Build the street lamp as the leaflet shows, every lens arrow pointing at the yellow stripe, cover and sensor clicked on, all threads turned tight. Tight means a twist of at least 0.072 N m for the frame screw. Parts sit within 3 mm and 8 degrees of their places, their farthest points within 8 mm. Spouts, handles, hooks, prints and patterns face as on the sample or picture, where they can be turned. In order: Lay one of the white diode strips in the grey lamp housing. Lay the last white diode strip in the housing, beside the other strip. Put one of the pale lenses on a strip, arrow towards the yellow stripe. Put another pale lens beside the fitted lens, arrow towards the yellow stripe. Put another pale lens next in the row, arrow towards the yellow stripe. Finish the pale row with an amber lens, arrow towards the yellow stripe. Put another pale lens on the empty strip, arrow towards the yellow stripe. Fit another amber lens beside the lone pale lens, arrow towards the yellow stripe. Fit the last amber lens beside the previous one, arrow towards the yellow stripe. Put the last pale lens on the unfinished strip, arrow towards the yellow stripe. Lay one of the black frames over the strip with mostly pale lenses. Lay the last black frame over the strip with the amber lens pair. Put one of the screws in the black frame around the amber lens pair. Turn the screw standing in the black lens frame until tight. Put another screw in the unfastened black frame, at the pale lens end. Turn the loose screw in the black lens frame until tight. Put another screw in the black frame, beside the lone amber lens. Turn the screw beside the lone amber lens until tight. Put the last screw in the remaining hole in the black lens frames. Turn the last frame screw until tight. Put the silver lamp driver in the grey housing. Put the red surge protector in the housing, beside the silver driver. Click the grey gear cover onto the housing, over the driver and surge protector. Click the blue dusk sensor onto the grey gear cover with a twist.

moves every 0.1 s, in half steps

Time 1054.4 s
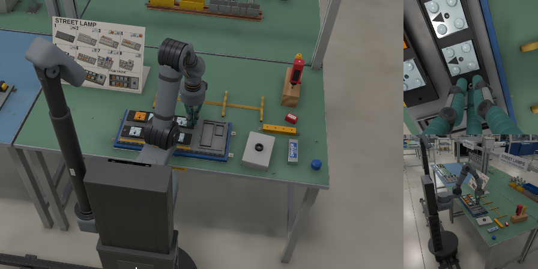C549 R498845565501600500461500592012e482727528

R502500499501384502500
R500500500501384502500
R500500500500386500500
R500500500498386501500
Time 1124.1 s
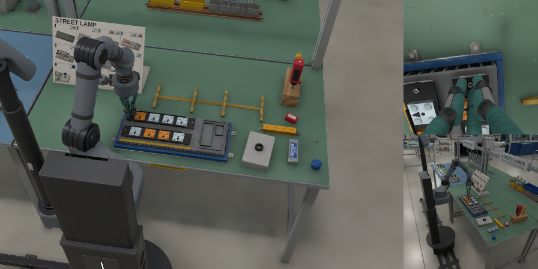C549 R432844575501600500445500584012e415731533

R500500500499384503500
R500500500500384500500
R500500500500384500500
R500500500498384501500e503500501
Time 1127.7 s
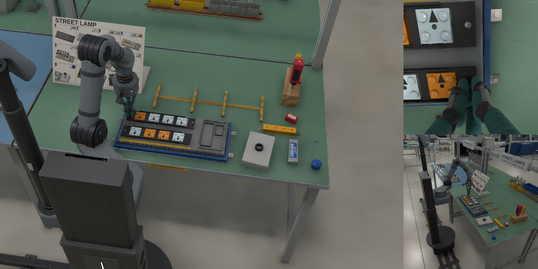C549 R432844575501600500410501457007e417729534

R500500500502616499500
R500500500502616499500e488508495
R500500500502614499500
R500500500502614499500
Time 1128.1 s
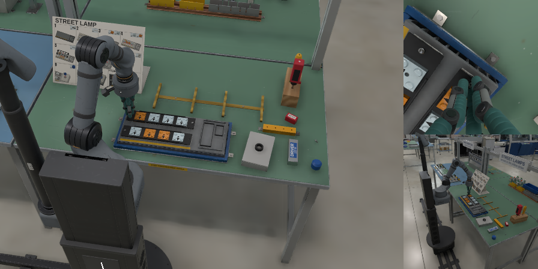C549 R432844575501600500409501541007e415731533

R500500500502616499500
R500500500500616500500
R500500500500616500500
R500500500502616499500
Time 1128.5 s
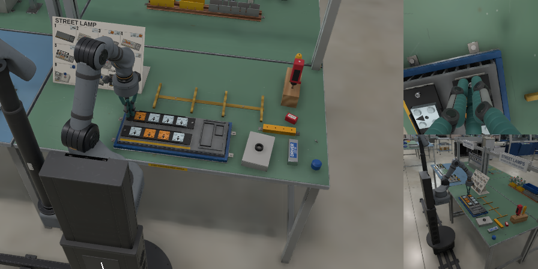C549 R432844575501600500473500596007e414732533

R500500500502616499500
R500500500502614499500
R500500500500614500500
R500500500500616500500
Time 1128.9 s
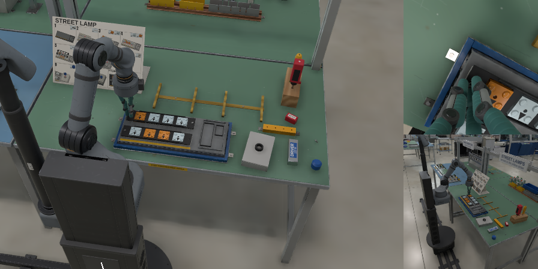C549 R432845575501600500556499583007e414733533

R500500500502616499500
R500500500502616499500
R500500500500614500510e494510494
R500500500500584500504
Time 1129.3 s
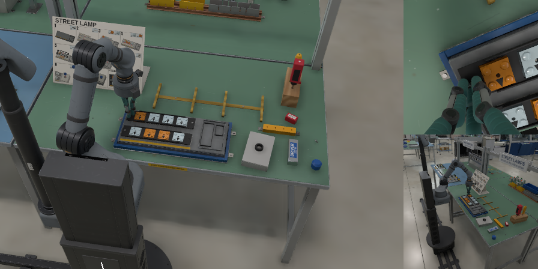C549 R432845575500600501599500511009e413734532

R498500501499538498500
R501500502499480498500
R501500502500424500500
R500500500501394502500
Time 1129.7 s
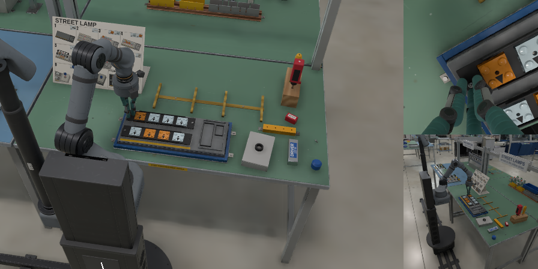C549 R432845575501600500598499520012e412734532

R500500500500386500500
R500500500500384500500
R500500500498384501500
R500500500498384501500
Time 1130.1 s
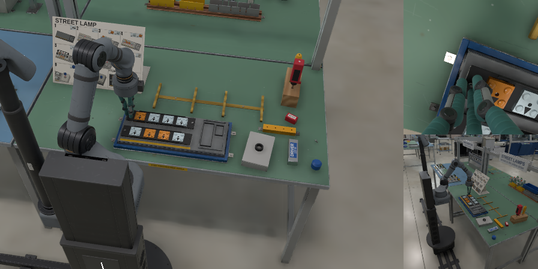C549 R432844575501600501549499587012e413733532

R500500500498384501500
R499500498500386500500
R500500500500386500500
R500500500498386501500
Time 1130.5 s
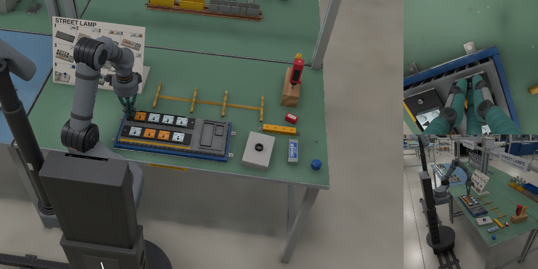C549 R432844575501600501465500594012e414731533

R500500500498386501500
R500500500499386503500
R500500500499384503500e504500501
R500500500500384500500
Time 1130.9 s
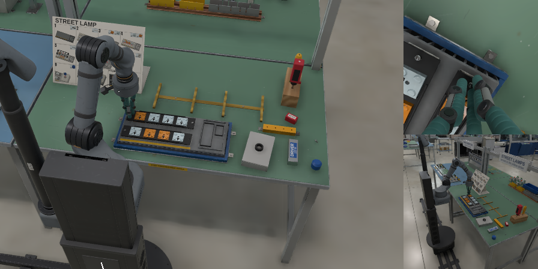C549 R432844575501600500406501534012e415731533

R500500500500386500500
R500500500498386501500
R502500499498384501500
R500500500498384501500
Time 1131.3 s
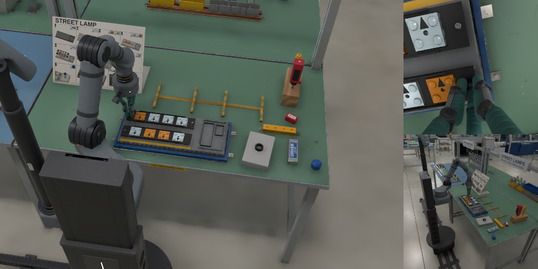C549 R432844575501600501413501451012e417730534

R500500500498386501500
R500500500500386500500
R500500500500384500500
R500500500498384501500
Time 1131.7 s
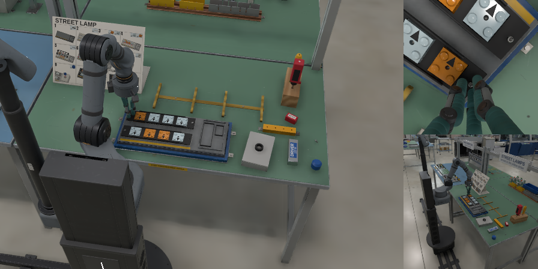C549 R431844575501600501481501402012e419728534

R500500500498386501500e508498504
R500500500498386501500
R500500500500386500500
R502500499500414500500
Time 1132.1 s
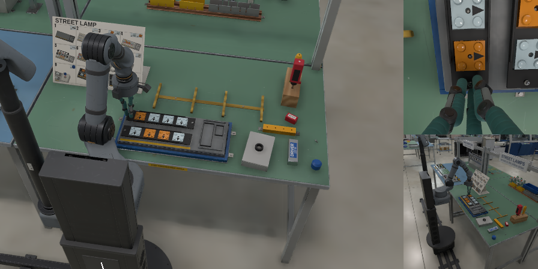C549 R431844575501600501563500422012e421728535

R502500499500462500500
hold
R498500501
R500500500500500500488
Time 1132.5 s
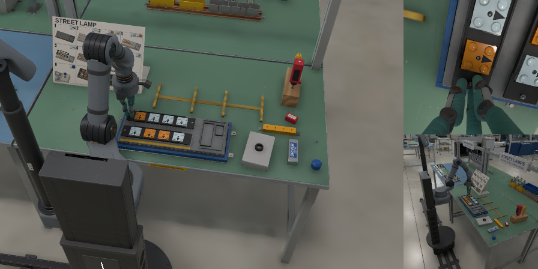C549 R431844575501600501575500434012e421727535

hold
R500500500
hold
hold
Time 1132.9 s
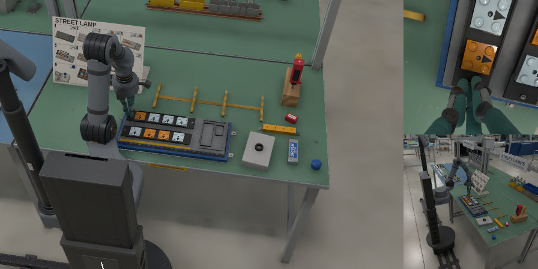C549 R431844575501600501575500434008e421727535

hold
hold
R500500500501530502500
R500500500501574502500
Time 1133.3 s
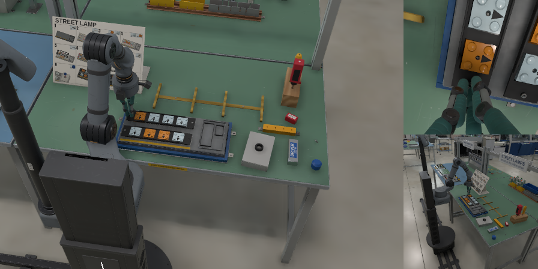C549 R432844575501600501569500428007e421727535

R500500500500602500500
R500500500500610500500
R500500500500592500500
R500500500500562500500
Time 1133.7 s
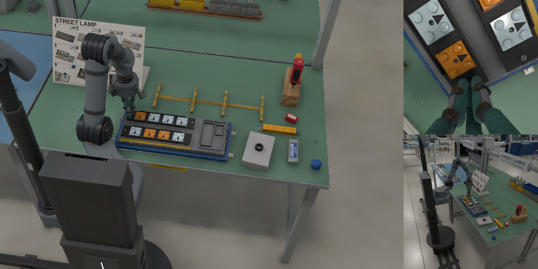C549 R432844575501600501502501400007e420728535

R500500500500544500500
R500500500500538500500e489504497
R500500500500536500500
R500500500500536500500
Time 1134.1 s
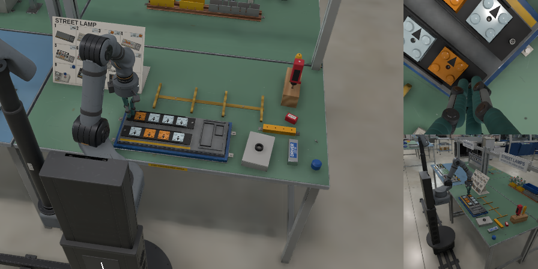C549 R432845575501600500471501404007e418729534

R500500500500556500500
R500500500502586499500
R500500500502604499500
R500500500500610500500
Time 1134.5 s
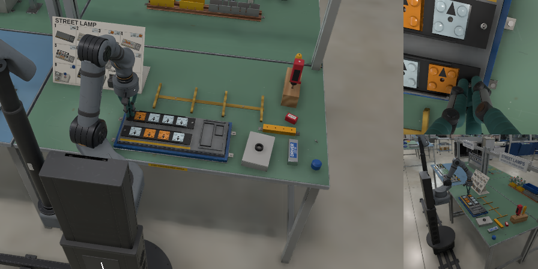C549 R432845575501600501423501436007e417729534

R500500500500610500500
R500500500500610500500
R500500500502592499500
R500498500502562499500
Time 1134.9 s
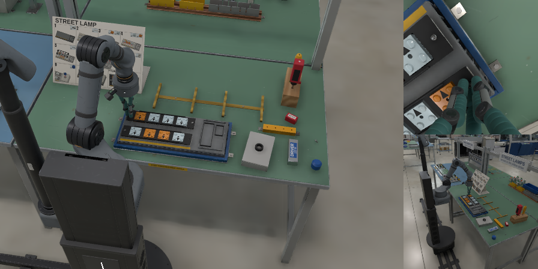C549 R432845575501600500400501508007e416730534

R500498500500544500500
R500498500500538500500
R500498500500536500500
R500498500500536500500
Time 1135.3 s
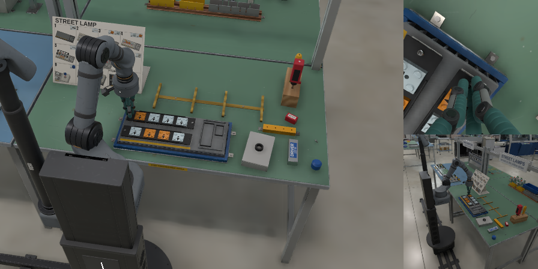C549 R432845575501600500408500538007e416731534

R500498500500556500500
R500498500502586499500
R500498500502604499500
R500498500502610499500
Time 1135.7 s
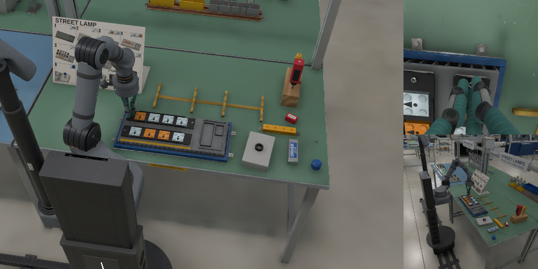C549 R432845575501600501444500583007e415731533

R500498500500612500500
R500498500500612500500
R500498500502610499500
R500498500502610499500e491510492
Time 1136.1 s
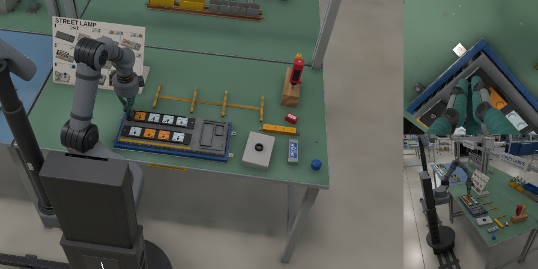C549 R432845575501600501524499597007e414732533

R500498500500612500500
R500498500499612498500
R500500500500476500500
hold
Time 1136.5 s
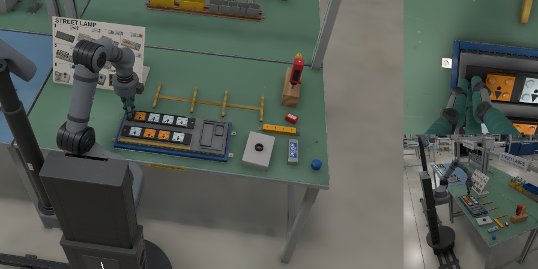C549 R432845575501600500566499575007e413733532

hold
hold
hold
R500500500500546500500
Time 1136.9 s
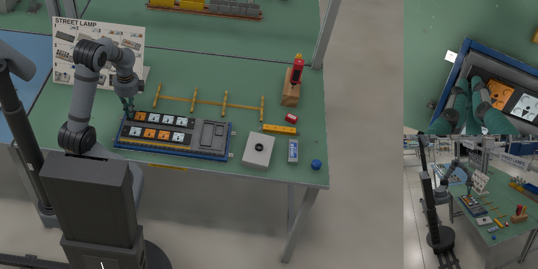C549 R432845575500600501553499585007e414733532

R500500500500590500500
R500500500500606500500
R500500500500608500500
R500500500500610500500
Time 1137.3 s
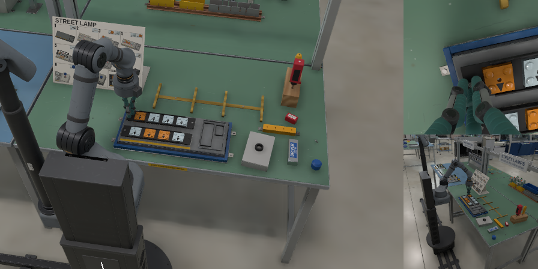C549 R432845575500600501596500528008e413734532

R500500500500602500500
R500500500500564500500
hold
R500500500500504500500
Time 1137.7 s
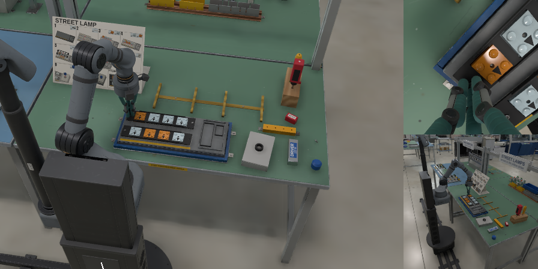C549 R432845575500600501598500480007e413734531

hold
hold
R500500500500500500510
R500500500500500500505
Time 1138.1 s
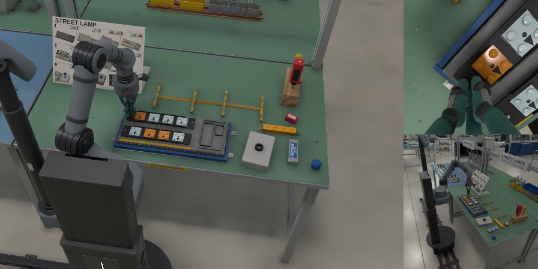C549 R432845575500600501598500480009e413734531

hold
hold
R500496500
R500480500
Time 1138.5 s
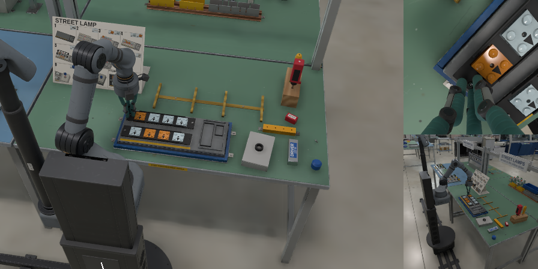C549 R432844575500600501598500479013e413734531

R500460500
R500452500
R500454500
R500472500
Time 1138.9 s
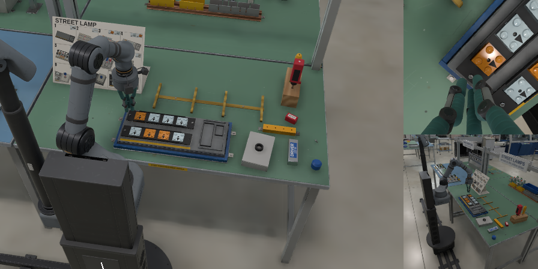C549 R432835575500600501598500480013e411731527

hold
hold
hold
hold
